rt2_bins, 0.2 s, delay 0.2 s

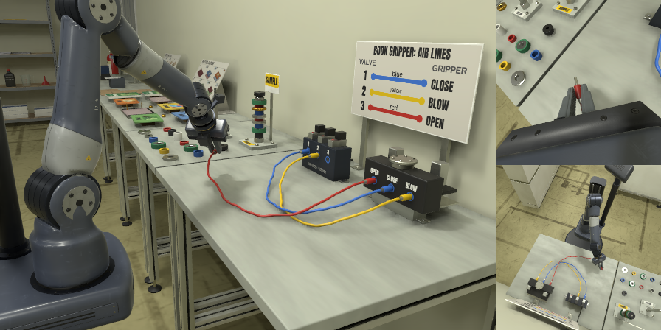R 483 276 85, 42 51 -75, 77 -64 -1, 13. Base. Camera 69 -842 411, 40 86 -30, 91 -42 0

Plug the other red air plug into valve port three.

0 163 103 132 128 128 94 255 128 128 128
